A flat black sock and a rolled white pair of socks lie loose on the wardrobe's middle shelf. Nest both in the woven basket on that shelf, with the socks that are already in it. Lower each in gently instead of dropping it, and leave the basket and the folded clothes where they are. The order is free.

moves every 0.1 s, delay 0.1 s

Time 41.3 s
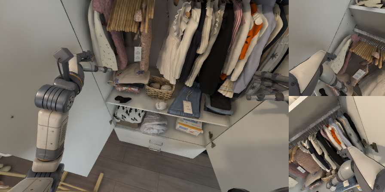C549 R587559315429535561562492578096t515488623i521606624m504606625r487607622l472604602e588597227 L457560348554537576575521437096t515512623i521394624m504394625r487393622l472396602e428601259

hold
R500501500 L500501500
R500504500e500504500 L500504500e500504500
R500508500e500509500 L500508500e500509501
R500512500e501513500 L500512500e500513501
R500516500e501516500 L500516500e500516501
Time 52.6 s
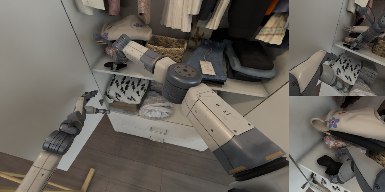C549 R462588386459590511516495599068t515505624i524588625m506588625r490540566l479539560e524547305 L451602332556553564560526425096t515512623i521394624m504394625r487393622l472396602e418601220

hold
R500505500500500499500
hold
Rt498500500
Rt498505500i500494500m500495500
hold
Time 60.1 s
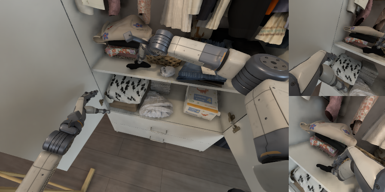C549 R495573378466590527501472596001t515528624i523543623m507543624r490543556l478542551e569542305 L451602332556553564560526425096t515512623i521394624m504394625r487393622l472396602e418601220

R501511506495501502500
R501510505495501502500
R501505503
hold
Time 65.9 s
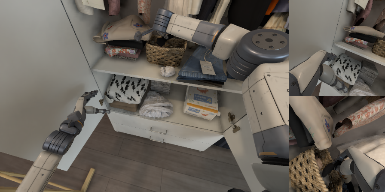C549 R525558402537579548480456588000t508541624i523550625m508556628r490543556l478542551e558530306 L451602332556553564561526425096t515512623i521394624m504394625r487393622l472396602e418601220

R500518505498495496500
R500514503498497498500
R501508502
hold
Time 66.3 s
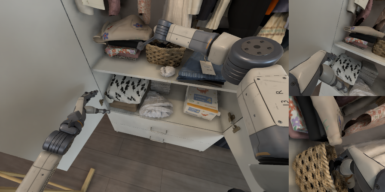C549 R526566404539578548471461587000t508541624i523550625m508556628r490543556l478542551e557534307 L451602332556553564560526425096t515512623i521394624m504394625r487393622l472396602e418601220

hold
hold
hold
hold
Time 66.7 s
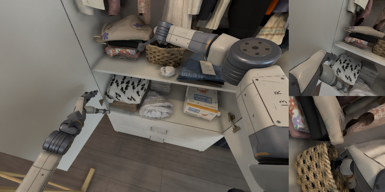C549 R526567404539578548471461587000t509541624i523550625m508556628r490543556l478542551e557534307 L451602332556553564560526425096t515512623i521394624m504394625r487393622l472396602e418601220

hold
hold
hold
hold
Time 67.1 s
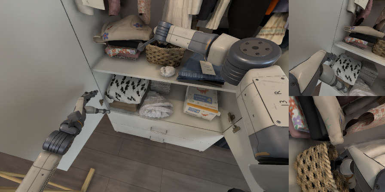C549 R526567404539579548471461587000t509541624i523550625m508557628r490543556l478542551e557534307 L451602332556553564560526425096t515512623i521394624m504394625r487393622l472396602e418601220

hold
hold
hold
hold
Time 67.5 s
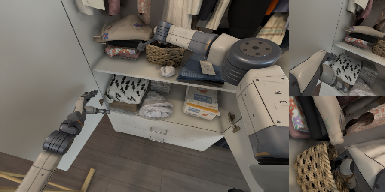C549 R526567404539579548471461587000t509541624i523550625m508556628r490543556l478542551e557534307 L451602332556553564560526425096t515512623i521394624m504394625r487393622l472396602e418601220

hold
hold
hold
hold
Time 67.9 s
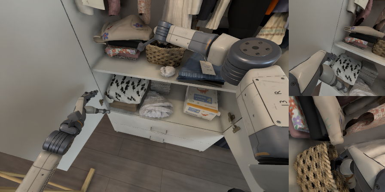C549 R526567404539579548471461587000t509542624i523550625m508556628r490543556l478542551e557534307 L451602332556553564560526425096t515512623i521394624m504394625r487393622l472396602e418601220

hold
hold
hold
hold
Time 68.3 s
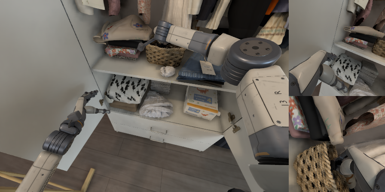C549 R526567404539579548471461587000t508542624i523550625m508557628r490543556l478542551e557534307 L451602332556553564560526425096t515512623i521394624m504394625r487393622l472396602e418601220

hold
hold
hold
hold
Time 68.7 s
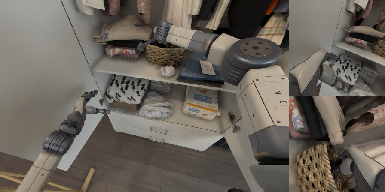C549 R526567404539579548471461587000t506543623i523549625m508557629r490543556l478542551e557534307 L451602332556553564560526425096t515512623i521394624m504394625r487393622l472396602e418601220

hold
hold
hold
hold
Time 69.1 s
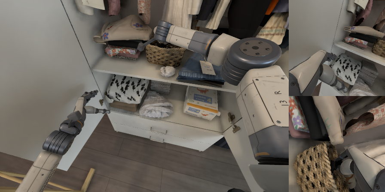C549 R526567404539579548471461587000t506544623i523549625m508558629r490543556l478542551e557534307 L451602332556553564560526425096t515512623i521394624m504394625r487393622l472396602e418601220

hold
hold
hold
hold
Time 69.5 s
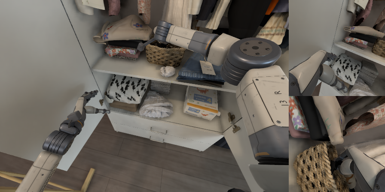C549 R526567404539579548471461587000t505544623i523549625m508558629r490543556l478542551e557534307 L451602332556553564560526425096t515512623i521394624m504394625r487393622l472396602e418601220

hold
Rt515537479
hold
hold
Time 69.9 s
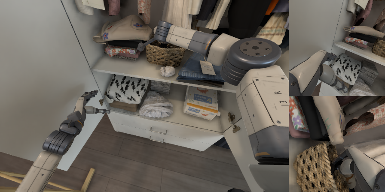C549 R526567404539578548471461587000t505545622i523549625m508558629r490543556l478542551e557534307 L451602332556553564560526425096t515512623i521394624m504394625r487393622l472396602e418601220

hold
hold
hold
Rt515523489i498494496m497482489r500499502l500500501
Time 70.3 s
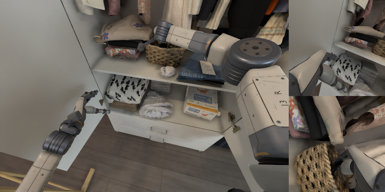C549 R526567404539578548471461587000t502547621i522547624m508558629r490543556l478542551e557534307 L451602332556553564560526425096t515512623i521394624m504394625r487393622l472396602e418601220

Rt514493501i501516502m498505496r500499503l501497503
Rt513467504i502531502m497521498r500498508l501498505
Rt512463503i501526501m497519497r500499505l500499504
Rt507468501i500522499m498517498l500500503
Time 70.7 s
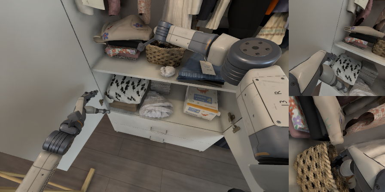C549 R526567404539578548471461587026t513529624i524569626m507572627r490541561l479539555e557534307 L451602332556553564560526425096t515512623i521394624m504394625r487393622l472396602e418601220

Rt502488499i500509499m499507498r500500502
Ri500503500m500502500l500500502
Rt499501500r500500502
Rr500500502l500500502
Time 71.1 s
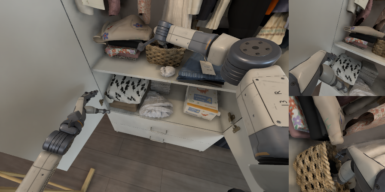C549 R526567404539579548471461587057t516511624i524582625m506582625r490541564l478539557e557534307 L451602332556553564560526425096t515512623i521394624m504394625r487393622l472396602e418601220

R499499500
R497493499t499500500l501500501
R495485497
R496478490499500499500
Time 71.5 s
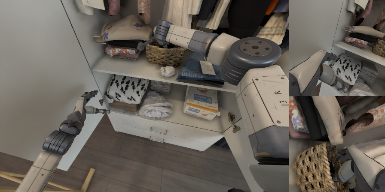C549 R525565404539579548471461587055t515512624i524581626m507582626r490541566l478539559e557533307 L451602332556553564560526425096t515512623i521394624m504394625r487393622l472396602e418601220

R498475483498500499500
R500479474496500498500t500501500
R499486465495501497500
R494496458493502494500
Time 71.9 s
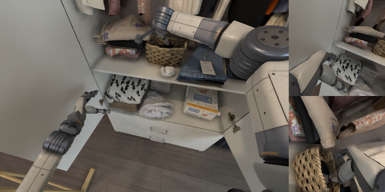C549 R524555395541579545470465589055t515512624i524581626m507582626r490541566l479539559e562525304 L451602332556553564560526425096t515512623i521394624m504394625r487393622l472396602e418601220

R488505454491502492500
R485514455490502491500
R486519459491501492500
R490522466492501493500
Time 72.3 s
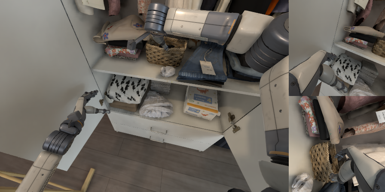C549 R521557377550579536469477592054t515512624i524581626m507582626r490541566l479539559e563522303 L451602332556553564560526425096t515512623i521394624m504394625r487393622l472396602e418601220

R495524475493501494500
R502527486495501496500
R509527494497501497500
R511523500
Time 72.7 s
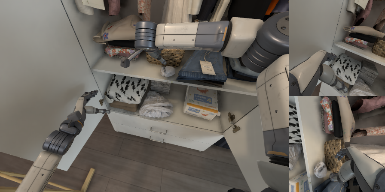C549 R519567366557577529468489594054t515512624i524581626m507582626r490541566l479539559e562523303 L451602332556553564560526425096t515512623i521394624m504394625r487393622l472396602e418601220

R508516502499500500500
R505508502
hold
hold
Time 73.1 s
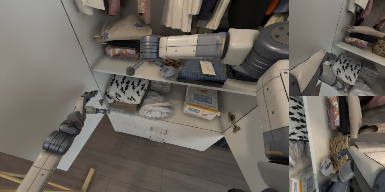C549 R522574366558577527468491594054t515512624i524581626m507582626r490541566l479539559e564526304 L451602332556553564560526425096t515512623i521394624m504394625r487393622l472396602e418601220

hold
R503506502t500489500i500511500m500510500
R506512503500501500500t500481500i500516500m500518500e504511502
R509515504i500515500e504511502
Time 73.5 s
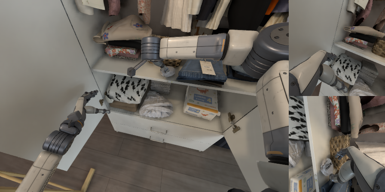C549 R523576367558577527469491594066t515507624i524588626m507587626r490541566l479539559e564526304 L451602332556553564560526425096t515512623i521394624m504394625r487393622l472396602e418601220

R509515504500501500500i500509500
R509516504500501500500
R509516504500502500500
R509514504
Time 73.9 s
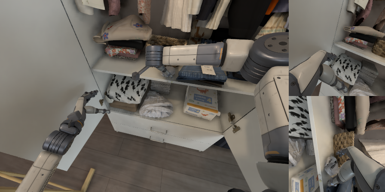C549 R528584369559577525471491595092t515493624i524600626m507600626r490541566l479539559e566531304 L451602332556553564560526425096t515512623i521394624m504394625r487393622l472396602e418601220

R507512503
R504506501
R501502500
hold
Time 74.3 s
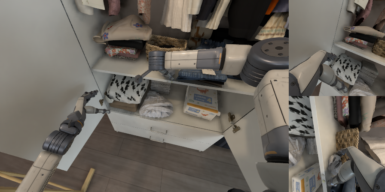C549 R530587369559577525471491595092t515493624i524600626m507600626r490541566l479539559e567533304 L451602332556553564560526425096t515512623i521394624m504394625r487393622l472396602e418601220

hold
Rt500513500i500489499m500489499
Rm500489500
Rt500511500i500491499m500488500
Rt500511500i500488500m500488500
Rt500511500i500488500m500488500
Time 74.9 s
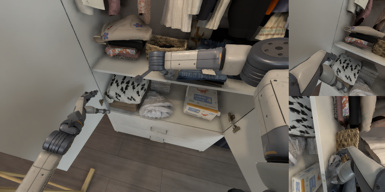C549 R530587369559577525471491595066t515506624i524588625m507587625r490541566l479539559e567533304 L451602332556553564560526425096t515512623i521394624m504394625r487393622l472396602e418601220

Rt501511499i499495500m500497499l500500499
Rt502528496i499491499m499491498r500500497l500500498
Rt504542490i498484498m499484495l500500497
R500496500t503540490i499481498m499482496r500500497
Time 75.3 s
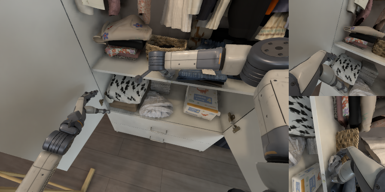C549 R530587369559577525471491595058t515510624i524584625m506584625r490541565l479539558e567533304 L451602332556553564560526425096t515512623i521394624m504394625r487393622l472396602e418601220

R500490500t503541488i499477496m500478494r500500497l501501498
R499482499t503540488i499475496m500476494l501501498
R497474497501499501500i498477496m500478494r499500497l501501498
R495467496501497501500t502534491i498483498m499484497l500500498
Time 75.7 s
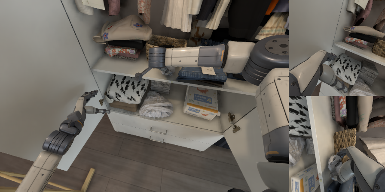C549 R529583369559577525471491595049t515516624i524579625m506580624r491541561l479540555e568531304 L451602332556553564560526425096t515512623i521394624m504394625r487393622l472396602e418601220

R492462495501495501500t501527494i499489499m499490498r500501497l500500498
R489460499501494503500t500518497i500494499m500494499l500500498
R489463505501494504500t500511498i500496499m500497499r500501498l500501498
R489468514501494505500t499506499i500498500m500498500r499501498
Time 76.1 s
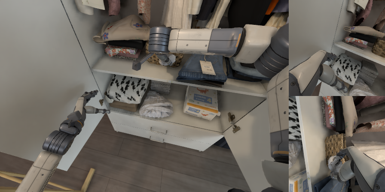C549 R526567368555578531465488593044t515518624i524576625m506577625r490541558l479540553e569524301 L451602332556553564560526425096t515512623i521394624m504394625r487393622l472396602e418601220

R488472522502493507500t499503499i500499500m500499500l500501499
R490477529502494508500t499501500i500501500m500500501r500501500
R494484534502494508500m500499500r500500501l500500501
R499491535502494506500t500504500i500499500m500497500
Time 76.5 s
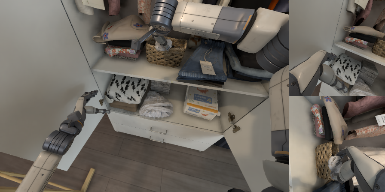C549 R521555377544582537458483589046t514517624i524578625m506579625r490542556l478542551e567521301 L451602332556553564560526425096t515512623i521394624m504394625r487393622l472396602e418601220

R505497535502494504500t501508499i500496500m500495499
R509505533502494500500t501511499i499495500m500494499r500501499l501500500
R511514529502494496500l500500499
R510522524501495494500t501512498i500494499m500493498
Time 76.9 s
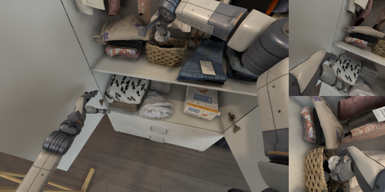C549 R522553392536584541451479585045t514517624i524577625m506578625r490542557l478541552e563525304 L451602332556553564560526425096t515512623i521394624m504394625r487393622l472396602e418601220

R509526520501496494500t500509499m500495499
R506525516501497495500t500507499i500496499
R505521512t500505499i500498500m500497500l501500500
R503516509500499499500t500504499m500498500r500499502l501500501
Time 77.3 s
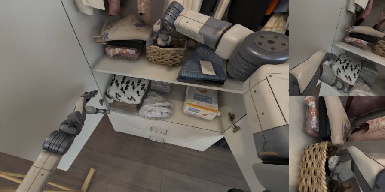C549 R525563402540580545445482581045t514517624i524576625m506577625r490543556l478541551e559531306 L451602332556553564560526425096t515512623i521394624m504394625r487393622l472396602e418601220

R503511507i500499500r500499503l501499502
R501507504t500504500r500499503l501499503
R500503501501500500500t500506500i499498500m500497500
Rt501508500i499497500m500496500
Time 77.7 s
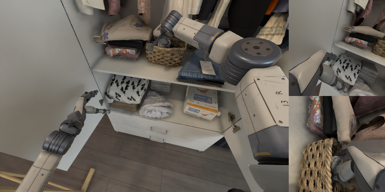C549 R526569405540580545444483581046t514516624i524577625m506578625r490542559l479540554e557534307 L451602332556553564560526425096t515512623i521394624m504394625r487393622l472396602e418601220

Rt501509499r500500498l500501499
R500500500t501508499m500496499r500501498l500501498
Rt500505499m500497499l500500499
Rt500504499i500498499m500498499r500500501
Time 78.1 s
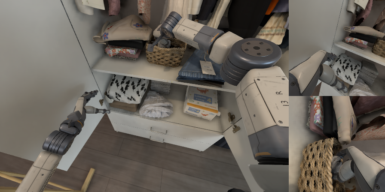C549 R527569405540580545444482581046t515517625i523577625m506578626r490542558l478541553e558534307 L451602332556553564560526425096t515512623i521394624m504394625r487393622l472396602e418601220

Rt500504500i500499500r500499502l501499502
Ri500499500r500499502
Rt500509499i500496500m500496499
Rt500511498m500495499r500501498l500501499
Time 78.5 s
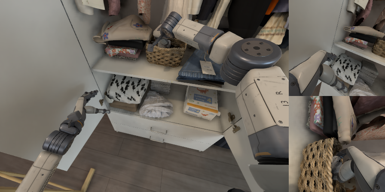C549 R527569405540580545444482581047t515516625i524577625m506578625r490541560l479540555e558534307 L451602332556553564560526425096t515512623i521394624m504394625r487393622l472396602e418601220

Rt500510498l500501498
Rt500507499i500497500m500496500
Rt500503500i500499500m500498500r500499500l500499500
Rt500499500i500501500m500501500r500499502l500500501
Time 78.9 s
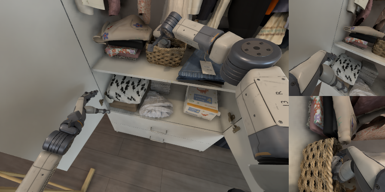C549 R527569405540580545444482581046t514516624i524577626m507578625r490542558l479541553e558534307 L451602332556553564560526425096t515512623i521394624m504394625r487393622l472396602e418601220

Rt500497500i500503500m500503500
Rt500495500i500505500m500505500l500500501
Rt500488500i500511500m500511500r500500502l501499502
Rt501490500i500509500m500508500r500499503l501498503
